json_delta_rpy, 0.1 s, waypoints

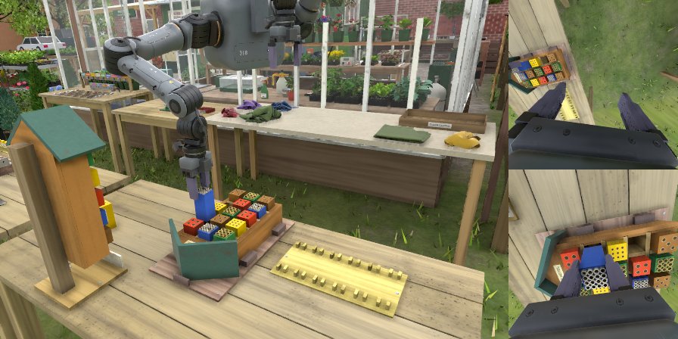R 409 -447 188, 0 0 -100, -42 91 0, 43. L 318 -40 527, 0 0 -100, 0 100 0, 94. Base. Camera 1340 -817 657, -79 48 -38, 54 84 -5

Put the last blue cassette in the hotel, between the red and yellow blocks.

{"right": {"position": {"x": -0.1, "y": 0.0, "z": -3.0}, "rotation": {"roll": 0.0, "pitch": -0.2, "yaw": 0.1}, "grip": 0.36}, "left": {"position": {"x": 0.2, "y": -0.9, "z": 0.0}, "rotation": {"roll": -0.1, "pitch": 0.0, "yaw": 0.0}}, "base": {"forward": -0.2, "left": -0.4, "turn_left": 0.0}}
